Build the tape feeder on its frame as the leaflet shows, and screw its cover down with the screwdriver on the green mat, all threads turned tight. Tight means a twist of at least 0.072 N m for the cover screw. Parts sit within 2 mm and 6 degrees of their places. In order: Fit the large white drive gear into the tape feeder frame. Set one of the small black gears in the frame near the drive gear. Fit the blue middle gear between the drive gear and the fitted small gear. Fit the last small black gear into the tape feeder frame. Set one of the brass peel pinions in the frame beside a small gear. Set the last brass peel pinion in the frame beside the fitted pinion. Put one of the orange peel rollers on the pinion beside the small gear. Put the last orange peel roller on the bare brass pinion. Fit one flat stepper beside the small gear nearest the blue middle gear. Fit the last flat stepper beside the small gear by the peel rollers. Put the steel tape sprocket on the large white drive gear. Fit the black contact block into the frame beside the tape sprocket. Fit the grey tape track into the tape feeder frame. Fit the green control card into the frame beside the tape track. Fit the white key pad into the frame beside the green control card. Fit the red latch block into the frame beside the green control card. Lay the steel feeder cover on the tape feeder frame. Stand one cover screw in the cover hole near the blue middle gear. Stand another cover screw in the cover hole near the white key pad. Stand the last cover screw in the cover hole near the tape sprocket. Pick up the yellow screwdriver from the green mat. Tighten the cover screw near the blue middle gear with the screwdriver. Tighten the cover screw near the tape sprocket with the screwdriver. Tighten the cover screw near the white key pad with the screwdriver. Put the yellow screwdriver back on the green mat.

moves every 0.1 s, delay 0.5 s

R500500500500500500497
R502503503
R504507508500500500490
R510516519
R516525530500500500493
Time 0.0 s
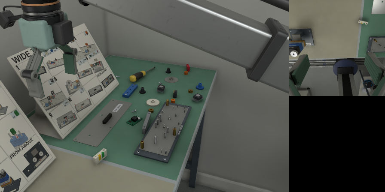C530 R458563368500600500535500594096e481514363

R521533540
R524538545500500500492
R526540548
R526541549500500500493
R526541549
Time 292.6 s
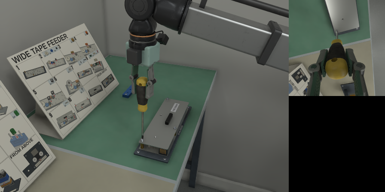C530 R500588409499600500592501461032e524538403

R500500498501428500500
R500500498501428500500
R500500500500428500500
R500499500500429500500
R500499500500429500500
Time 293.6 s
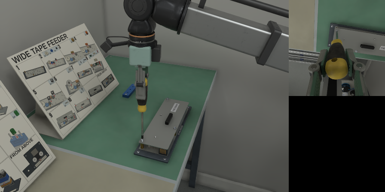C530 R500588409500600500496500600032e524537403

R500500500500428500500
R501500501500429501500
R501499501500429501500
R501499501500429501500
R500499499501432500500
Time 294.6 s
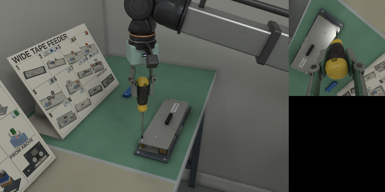C530 R500588409500600500412499453032e524537403

hold
R501503500500503500500
R501505500500508500500
R501506501499527500500
R500505501499546500500
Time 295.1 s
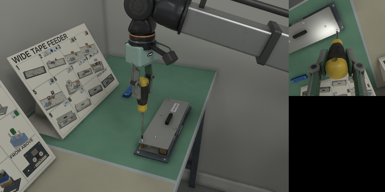C530 R500588409500600500432500426032e524538403

R499503500500561499500
R499503499500568499500
R500503499500570499500
R499503500500571499500
R499503500500571499500
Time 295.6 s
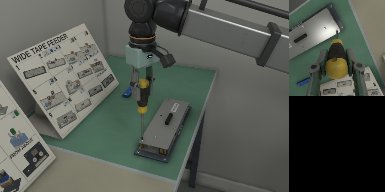C530 R501590409499600499417499444032e524539404

R499503500500571499500
R499503500500571499500
R501503500500571500500
R501503500500572500500
R501503500500572500500
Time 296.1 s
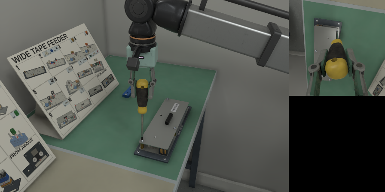C530 R500590409500600500404500528032e524539403

R499503501500571499500
R499503500500571499500
R499503500500571499500
R500503501500571499500
R500503501500571499500
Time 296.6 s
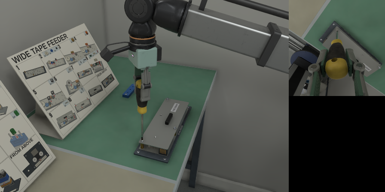C530 R500590409499600500472500596032e524539403

R500503501500571499500
R500503501500572499500
R500503501500572499500
R500503501500572499500
R500503501500571499500
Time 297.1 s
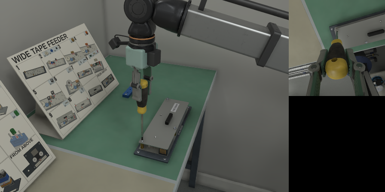C530 R500590409500600500572501569032e524539403

R501503501500571499500
R502502500500567500500
R502499500500549500500
R500495499501524499500
R500494499501489499500
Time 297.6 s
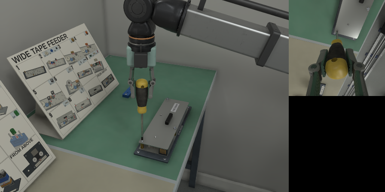C530 R500590409500600499597500476032e523539404

R499495500500459499500
R500498500500440500500
R499500500500432500500
R499500499500430500500
R499499499500429500500
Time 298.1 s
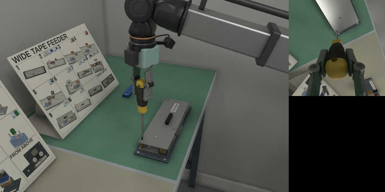C530 R500589409500600500569500427032e524538403

R500500500500429500500
R500500500500428500500
R500500500500428500500
R500500500500428500500
R500499499500429500500
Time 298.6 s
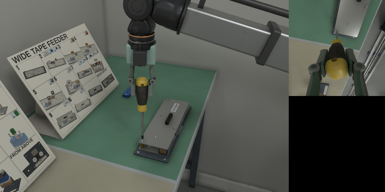C530 R500589409500600500600500510032e523538403

R501499499500429500500
R500500499500428500500
R501500500500428500500
R500500500500428500500
R500500500500429500500
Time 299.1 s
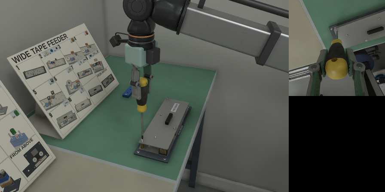C530 R500589409500600500553500585032e523538403

R500500500500429500500
R500500500500428500500
R501500500500428500500
R501499500500428500500
R501499500500429500500
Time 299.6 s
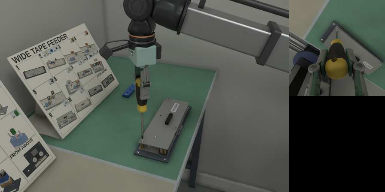C530 R500589409500600500448500585032e524538403

R500499500500429500500
R500500500500428500500
R500500500500432500500
R500500500500451500500
R500500500500472500500
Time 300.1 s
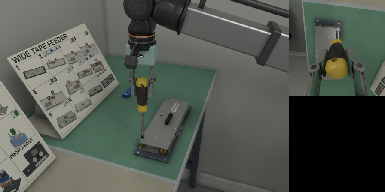C530 R500589409500600500401500511032e524538403

hold
hold
hold
hold
R500503500500503500500
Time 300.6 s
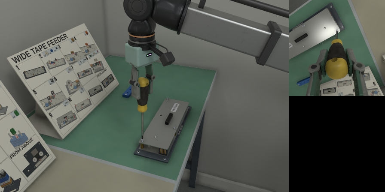C530 R500588409500600500428500430032e524538403

R500505500500508500500
R500506500500527500500
R500504500500546500500
R500503500500561500500
R500503500500568500500
R500503500500570500500
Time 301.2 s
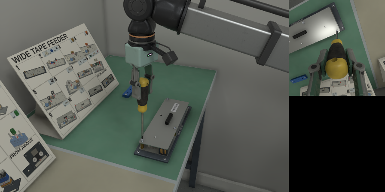C530 R500589409500600500432500427032e524538403

R500503500500571500500
R501503501499571500500
R499503502499571499500
R499503502499571499500
R499503500500571499500
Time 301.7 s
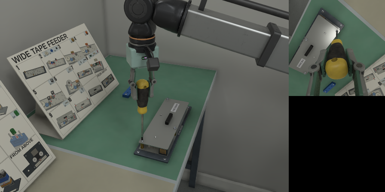C530 R500590409500600500402500478032e524539403

R500503500500571499500
R500503501500571499500
R499503501500571499500
R500503501500572499500
R500503501500572499500
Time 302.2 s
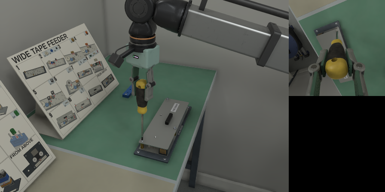C530 R500590409499600499429500570032e524539404

R500503501500571499500
R500503501500571499500
R500503500500571499500
R500503500500571499500
R500503500500571499500
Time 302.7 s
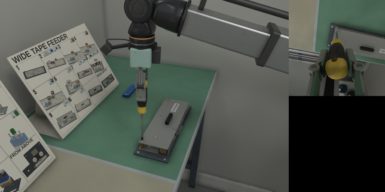C530 R500590409499600499521501598032e524539404

R500503500500571499500
R500503500500571499500
R500503500500571499500
R500502500500568499500
R501499500500549500500
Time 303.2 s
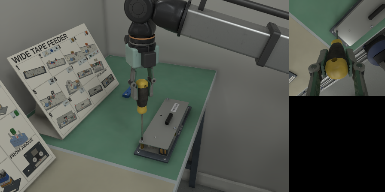C530 R500590409499600499594501535032e524539404

R501495500500524500500
R501494500500488500500
R500495501500459500500
R499498500500440500500
R499500500500432500500
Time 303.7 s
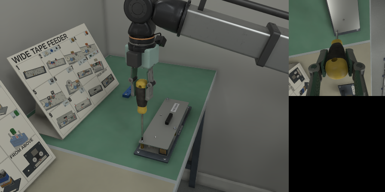C530 R500590409500600500580500440032e524539404

R499500500500430500500
R499500500500429500500
R499500500500429500500
R501499500500428501500
R501499500500428501500
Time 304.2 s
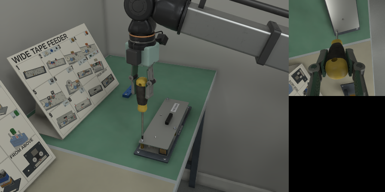C530 R500589410500600500588500452032e524538404

R501499500500428501500
R499500500500429500500
R500500498501429500500
R500500498501428500500
R500500499500428500500
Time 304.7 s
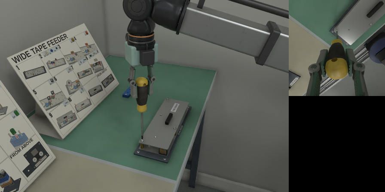C530 R500589410500600500588500548032e523538404

R500500500500428500500
R500500500500429500500
R500500500500429500500
R502500500500428501500
R502500500500428501500
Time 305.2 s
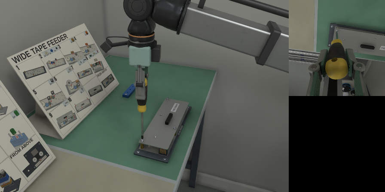C530 R500589409500600500506500600032e524538403

R502500500500428501500
R499499500500429500500
R499499501500429500500
R499500501500428500500
R500500500500432500500
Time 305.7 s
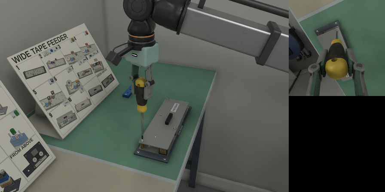C530 R500589409500600500413500550032e524538403

R501500500500451501500
R501500500500472501500
hold
hold
hold
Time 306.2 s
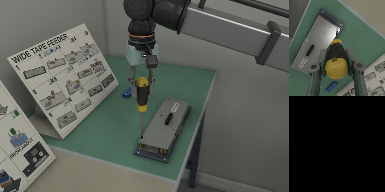C530 R500589409500600499412500453032e524538404

hold
R499502499501503499500
R499505499501508499500
R499506498501527499500
R500505500500546500500
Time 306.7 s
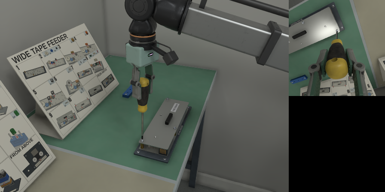C530 R500589409499600499433499426032e524538404

R501503500500561500500
R500503500500568500500
R499503500500571499500
R499503500500569499500
R499503501500556499500
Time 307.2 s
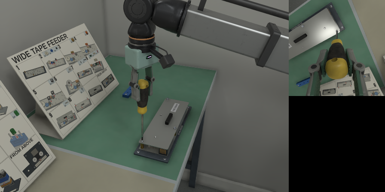C530 R500590409500600500421500438032e524539403

R501503501500542500500
R501503501500531500500
R501503499501526500500
R499503499501524499500
R499503499501526499500
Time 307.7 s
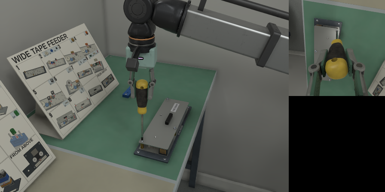C530 R500590409500600500404500527032e524539403

R499503501500539499500
R500503501500553500500
R500503501500564500500
R500503501500566500500
R499503501500556499500
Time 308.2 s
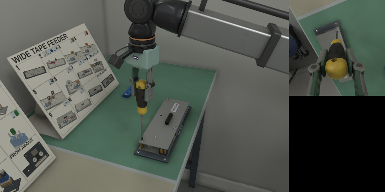C530 R500590409500600500426500568032e524539403

R499503501500542499500
R499503501500531499500
R501503501500526500500
R501503501500525500500
R501503500501526500500
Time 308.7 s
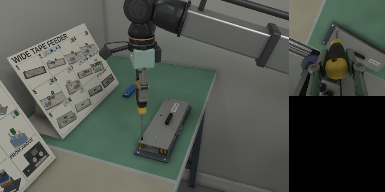C530 R500590409500600500497500600032e523539403

R500503500501539499500
R500503500501550499500
R500500500500496500500
hold
hold
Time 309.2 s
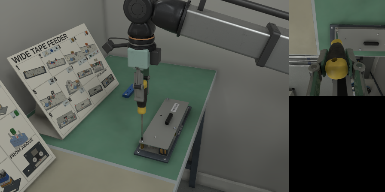C530 R500590409500600500537500593032e524539403

hold
hold
hold
R500502500500504500500
R500503500500509500500
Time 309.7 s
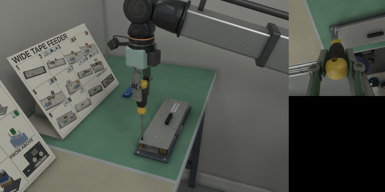C530 R500590409500600500546500589032e524539403

R500504500500514500500
R500504500500517500500
R498504500500517499500
R498504500500516499500
R498504500500511499500
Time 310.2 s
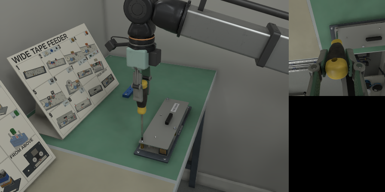C530 R500590409500600500546500589032e524539403

R500504500500507500500
hold
hold
hold
R500503502499497500500
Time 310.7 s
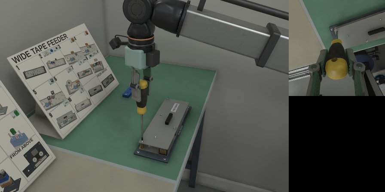C530 R500590409500600500563500578032e523539403

R500502502499494500500
R500498500500494500500
R500493501500495500500
R503485505501494500500
R506478515500491500500
R510481526500486500500
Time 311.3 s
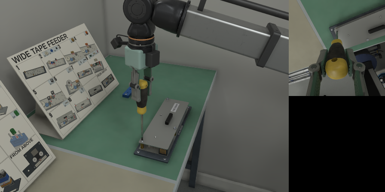C530 R500590409500600500565500576032e523539403

R514489536500481500500
R516496542500478500500
R518499545500476500500
R518499545500475500500
R518500546500475500500
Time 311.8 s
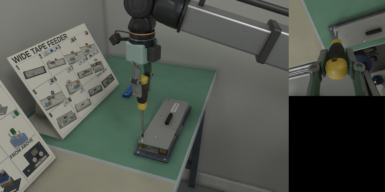C530 R501586411500600500557500582032e524536405

R518500546500475500500
R518500546500476500500
R518500544501476500500
R518500544501476500500
R518500545501475500500
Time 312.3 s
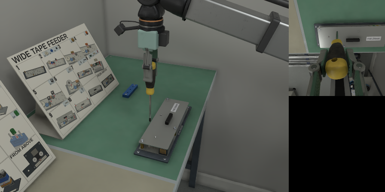C530 R507584429500600499527501596032e531533422

R518500546500475500500
R518500546500475500500
R518500545500476500500
R517502542500477500500
R515505536501480500500
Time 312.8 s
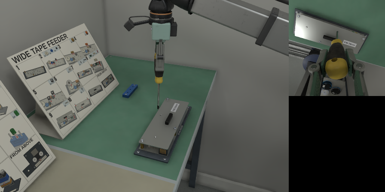C530 R514584446500600500496500600032e536534435

R510507524501486500500
R506507513501489500500
R502504505500475500500
R501502502500455500500
R500501500500439500500
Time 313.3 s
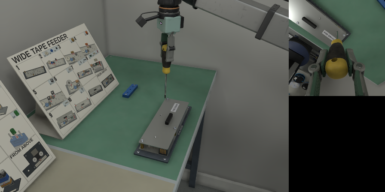C530 R521584464500600499462501593032e542534452

R500500500500432500500
R500500500500430500500
R500500500500430500500
R500500500500429500500
R500500500500433500500
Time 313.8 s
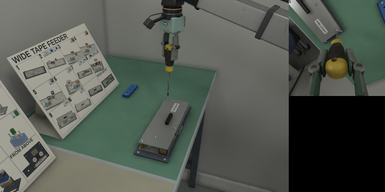C530 R524586471500600500428500570032e544536457

R502500500500451501500
hold
R500499500500489500500
hold
hold
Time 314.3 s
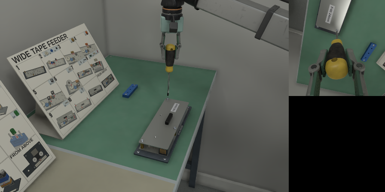C530 R524586471500600500402500479032e544536457

hold
R500504500500503500500
R500508500500505500500
R500510500
R500509500500506500500
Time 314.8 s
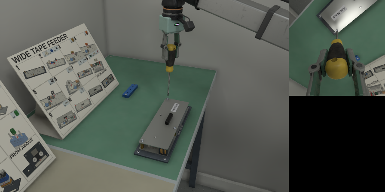C530 R524586471500600500415500448032e544536457

R500506500500523500500
R500504500500545500500
R500504500500561500500
R499504500500569500500
R499505500500571500500
